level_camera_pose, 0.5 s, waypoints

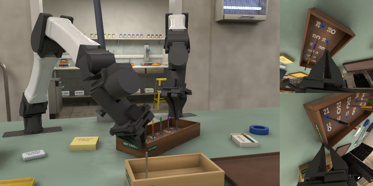R -2 219 624, 61 77 17, 55 -57 61, 15. L 121 190 795, -11 97 -23, 89 -1 -46, 3. Camera 262, 0 14 99, 100 1 0
R499555406561577517555443561015 L530547449489597477589499454003

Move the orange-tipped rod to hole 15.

L530549449489597477589499454000
